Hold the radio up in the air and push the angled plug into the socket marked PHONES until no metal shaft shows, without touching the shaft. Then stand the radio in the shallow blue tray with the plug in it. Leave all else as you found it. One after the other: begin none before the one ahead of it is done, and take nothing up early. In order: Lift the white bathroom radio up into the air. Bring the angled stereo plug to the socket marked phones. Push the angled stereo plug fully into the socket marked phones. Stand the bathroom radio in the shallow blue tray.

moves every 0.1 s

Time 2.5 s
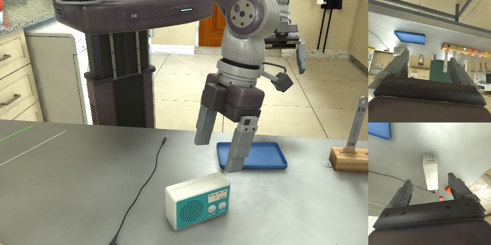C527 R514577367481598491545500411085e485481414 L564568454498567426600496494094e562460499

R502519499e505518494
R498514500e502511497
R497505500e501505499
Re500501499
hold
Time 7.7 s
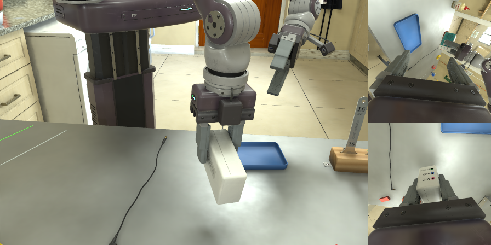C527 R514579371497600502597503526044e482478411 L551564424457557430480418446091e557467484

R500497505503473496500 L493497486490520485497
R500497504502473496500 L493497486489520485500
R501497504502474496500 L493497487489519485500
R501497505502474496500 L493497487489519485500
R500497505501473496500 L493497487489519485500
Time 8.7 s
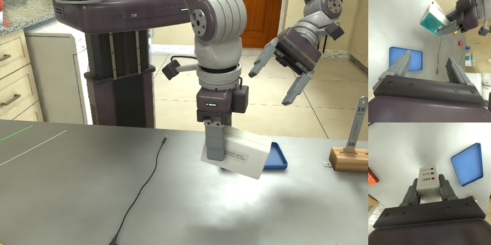C527 R516578375507599508533490594044e479475411 L545562409443560443422440515085e552472474

R500497505500473495500 L494498487488519486500
R500497505499473495500 L494497487487519486500
R501497505498474494500 L494498487487519486500
R501496505498474494500 L494498487487519486500
R501497505498473494500 L494498487487519486500
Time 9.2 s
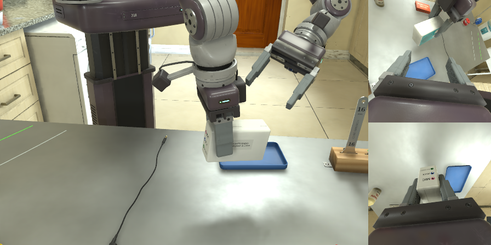C527 R516577377513599510477493597044e478473412 L542562401440563451424473559085e549476470

R501497504498474494500 L495497486487519486500
R501497504498475494500 L495498487488519487500
R500497504498479496500 L496498490490516489500
R500497503498485497500 L496499493492511492500
R500498502499492498500 L498498497495505496500
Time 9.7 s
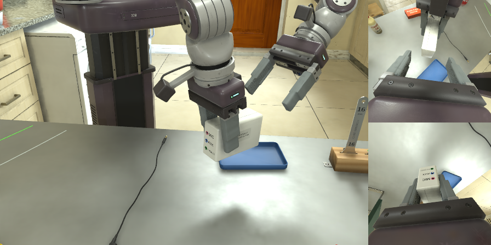C527 R517576378517598512443500582044e477472412 L540561394440567456441500581085e547479466

hold
L500499502500500500500
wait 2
L499499501
R500498502
L498498502
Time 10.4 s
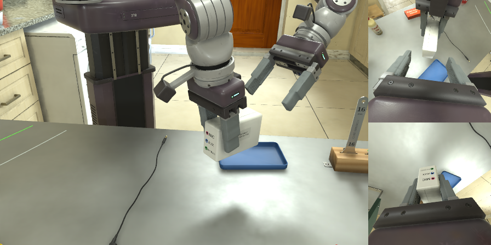C527 R517576378517598512442500582044e477472412 L539561394440567456442500581085e546479466

hold
hold
hold
L494506497500500500497
L487514491500500501492
L480523485
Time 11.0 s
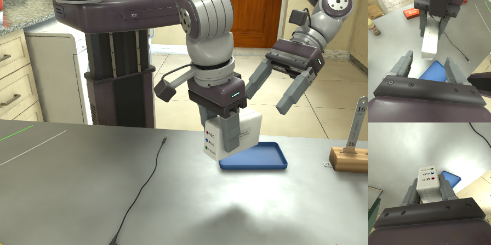C527 R517576379517598512442500582044e477472412 L537564393439567457442500581077e545481464

L476528481500499501493
L475528483
L479523486500499500496
L485516490
L491509495
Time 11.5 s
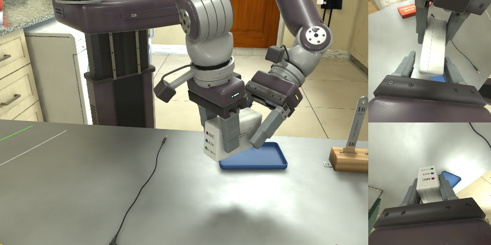C527 R517576378517598512442500582044e477472412 L526577384439566457441498581066e540495458

R500498502 L495504499
hold
hold
L500498501500500500460
L500499501500500500460
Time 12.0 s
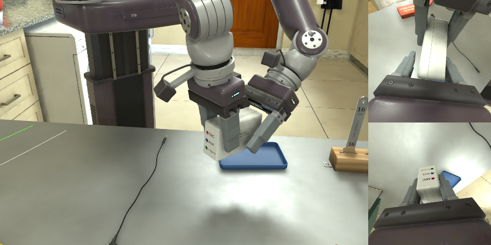C527 R517576378517598512442500582044e477472412 L524578383439566457441498581066e539496457

L500499501500500500460
hold
hold
L500499502499500500460
L500499501499500500490
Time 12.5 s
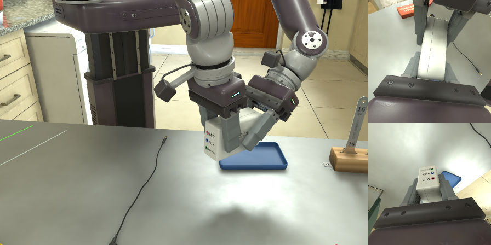C527 R517576378517598511442500582044e477472412 L524579383439566457441499581044e539496457

L500499501500500500490
L500499501500500500490
hold
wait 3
R499499502500499500526
hold
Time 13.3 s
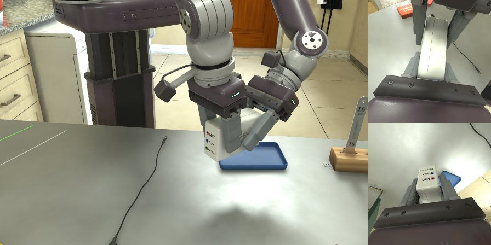C527 R517576379517598512442500581065e477472412 L525579383439566457441499581044e539496457

hold
hold
R497495499
R491487495 L500497501499502498500
R484478490 L500497501498504495500
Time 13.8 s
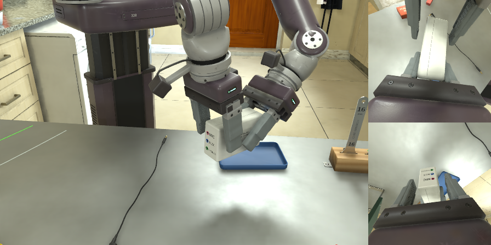C527 R515573377517598512442500581070e475470412 L525578383439567457443500582044e539496457

R478470485 L500497501497505493500
R471473480499497500493 L500498502497506492500
R465486476498491502500 L501497501497506492500
R462503475497485503491 L501498501497506492500
R462518475496481503500 L501498501497507492500
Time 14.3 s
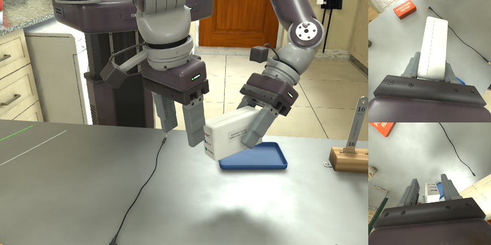C527 R497566364513599511429502571054e466466408 L525578383446574460453513588044e537493457

R462525475495479503491 L501497500497507492500
R462527476494479504500 L501497500497506492500
R462527476494479504490 L501497502497506492500
R462527476494478504500 L501497502496506492500
R463528476494479504492 L502497501497506492500
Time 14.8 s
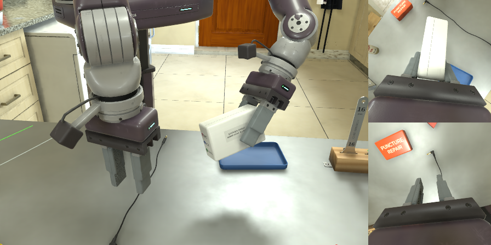C527 R479580352505600506409502541035e458478400 L526577382452579461466524591044e535489457

R465529477494480503500 L501498501497507493500
R473528483495485503500 L502497501497506493500
R486524492497492502500 L501498501498504495500
R497515499 L501498502499502497500
R501506501
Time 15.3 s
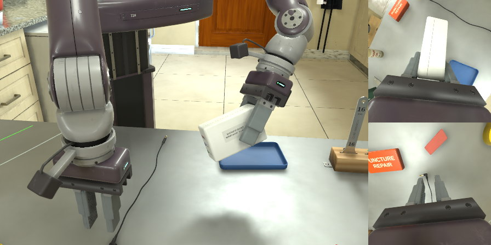C527 R468593344500600501402500520027e454490395 L526577382458583462477530592044e533488457

hold
R500499502
hold
R501503503500500500496
R504510507 L500498501
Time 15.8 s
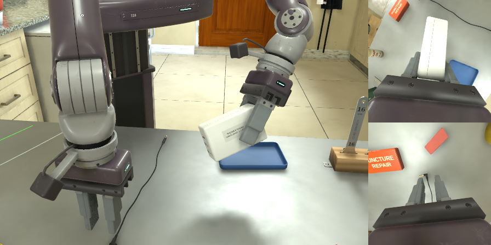C527 R468594344500600500402500521027e454491395 L526577382458583462477530592044e533487457

R506515509499500500493
R506516510
R504513509
hold
hold
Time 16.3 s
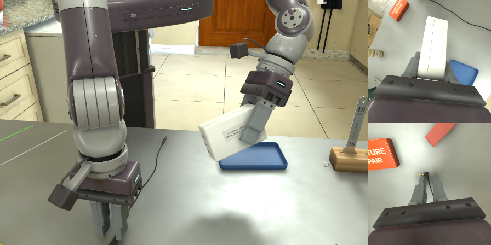C527 R470601348500600500402500521020e456495396 L526577382458583462477530592044e533487457

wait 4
R501498502
hold
hold
hold
R500500501
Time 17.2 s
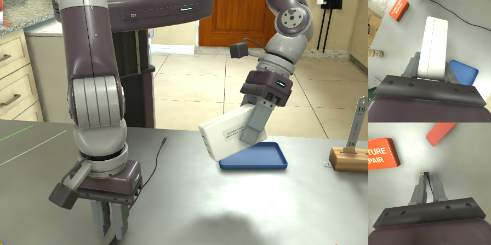C527 R471601348500600500402500521020e456495396 L526577382458583462477530592044e533487457

R500502502
R501503503
R501503503
R501503503
R501504504
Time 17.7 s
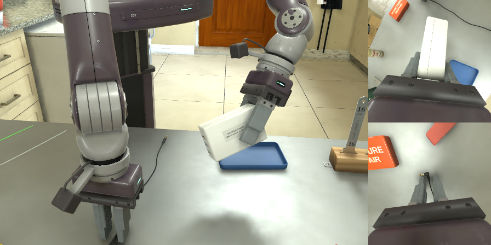C527 R471603348500600500402500521020e456497396 L526577382458583462477530592044e533487457

R501504504
R501503504
R501503503
R500499502
hold
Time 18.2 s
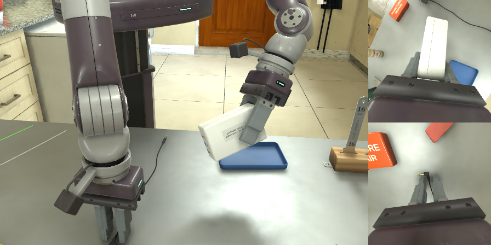C527 R471605349500600500402500521020e457498396 L526577382458583462477530592044e533488457

R500499501
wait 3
R500498501
R500498501500500500480
hold
hold
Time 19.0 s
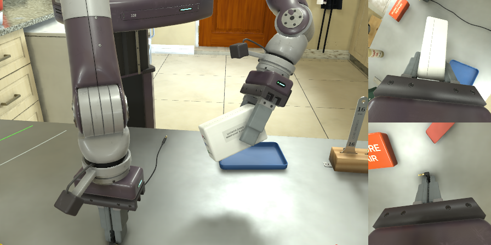C527 R471605349500600500402500521005e457498396 L526577382458583462477530592044e533488457

hold
hold
hold
R500489501
R501479502
R503470506498498500500
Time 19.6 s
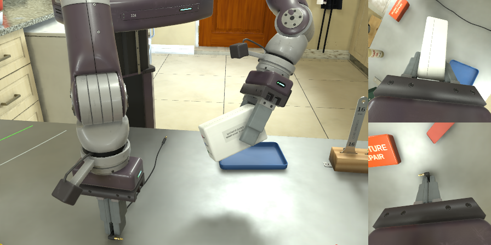C527 R471599349500600499402500520005e457493397 L526577382458583462477530592044e533487457

R506469511495495500500
R513479519490490498500
R520492527485487496500
R523498531483485494500
R523499531483485492500
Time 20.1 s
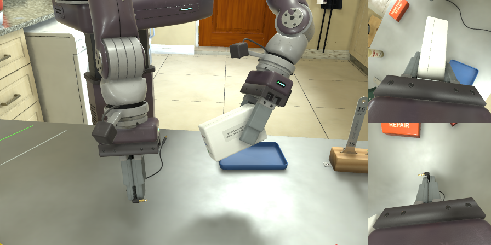C527 R480592361509597476400509498005e460477406 L526577382458583462477530592044e533488457

R523499531483486489500
R525498532484486487500
R529498535485486485500
R527497532486488485500 L500499502499501500500
R527494526491492488500
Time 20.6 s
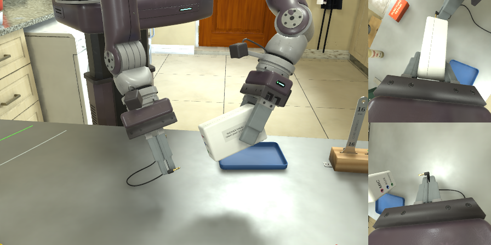C527 R492591376535583456407525472005e464476416 L526577382458582462477531592044e533488457

R526492517496496493500 L501498502500500500500
R521494511
R515495506 L500499501
R508496503
Re513498487
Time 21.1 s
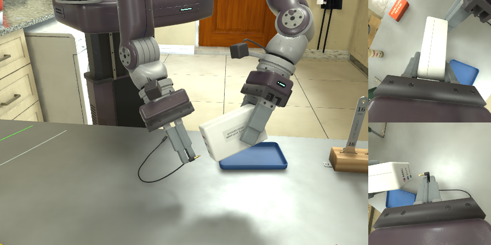C527 R502589381542579455410529468005e469476420 L527577382458583463478531593044e533488457

hold
hold
Re509500490
Re509500490
L500498502
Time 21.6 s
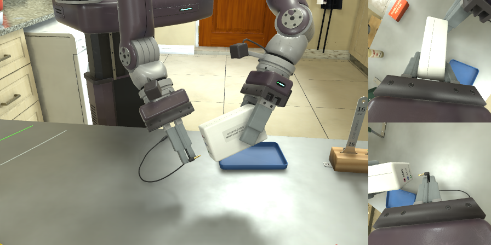C527 R502589381542579455410530468005e469475419 L526577382458583463478531593044e533488457

R499500502 L501498502
hold
hold
hold
hold
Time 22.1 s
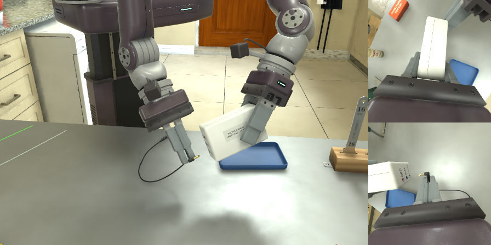C527 R502589381542579455410530468005e469476419 L527577382458583463478530593044e533488457

hold
R503497502499501501500
R506495503499502501500
R507495504500502501500
R506496503
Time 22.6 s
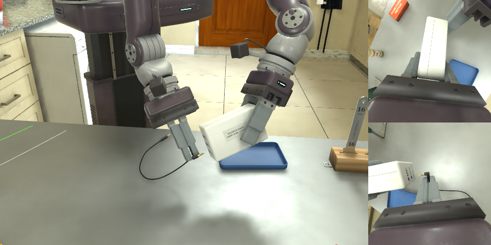C527 R504588382540579453409528470005e471475421 L527577382458583463478531593044e533488457

hold
hold
R500499501
hold
hold
R501498502
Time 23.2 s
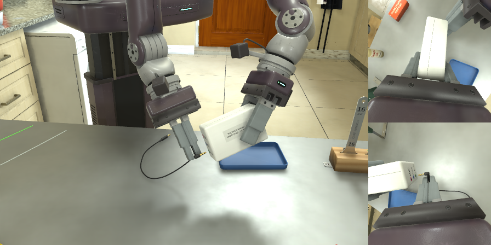C527 R505587382540579453409528470005e472474421 L527577382458583463478530593044e533488457

R502498503
R503498503
R503498502
R504497502
R504498503
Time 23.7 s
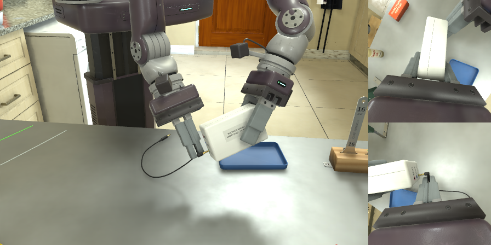C527 R506587383540579453409528470005e473474422 L527577382458583463478530593044e533488457

R504498503
R504497502
R505497502
R505497502
R505497503
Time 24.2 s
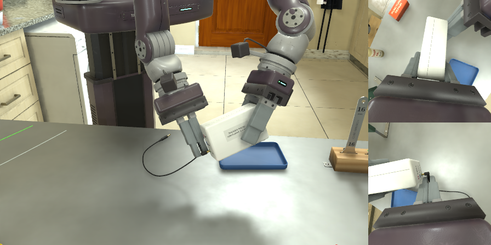C527 R508587383539579453409528471005e474473423 L527577382458583463478531593044e533487457

R504497503
R504497502
hold
R499499501 L499499501500500500500
hold
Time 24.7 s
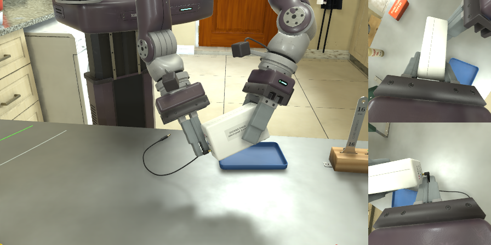C527 R509586384539579453409528471005e475473423 L527577382458583463478530593044e533487457

R499499501500500500500
R500498501
L500498502
hold
hold
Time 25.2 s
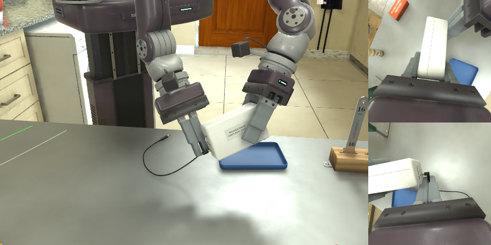C527 R509586384539579454409528471005e474473423 L527577383458583463478530593044e533487457

R499499500
R499499500500500500510
R499499500500500500507
hold
hold
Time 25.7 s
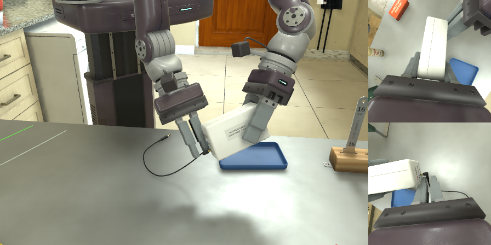C527 R508586383539580454409528471011e474473423 L528577383459583463478530593044e533487457

R499496502
R496493504
R493492504
R489496502
R488500496
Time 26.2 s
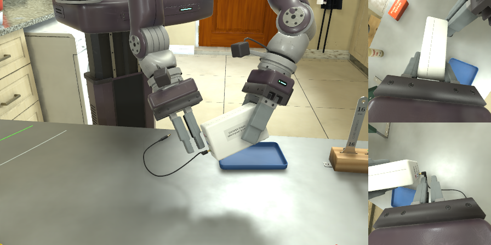C527 R505584384539579454409528470012e472471423 L527577383458583463478530593044e533487457

R489501491
R493502489
R499505490
R504505493
R506502499
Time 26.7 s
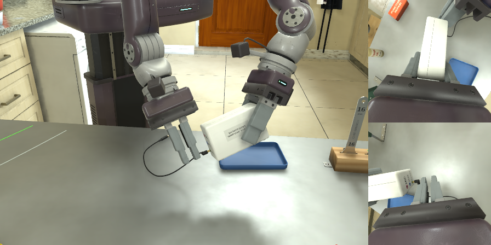C527 R504587378540579454409528470012e470474419 L527577382458583463478530593044e533487457

R506499502
R506498503
R506497503
R507496503
R508496503
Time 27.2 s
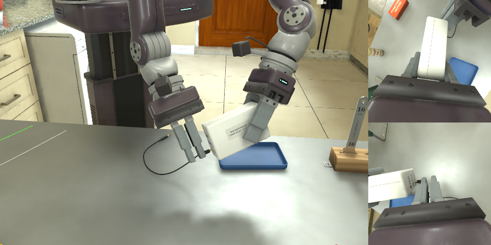C527 R506587379539580454408528471010e472474421 L528576383459583463478530593044e533487457

R508496503
R508495503
R509495503
R507496503
R506496502
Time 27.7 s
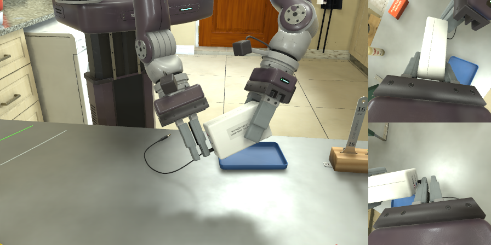C527 R508586380538580454408527472009e474473422 L529576383459584464479530593044e534486457

hold
hold
R494497500499499499500
R482498499499500500505
R470498497500500500500
R463495494500500499509 L500499503500500501500
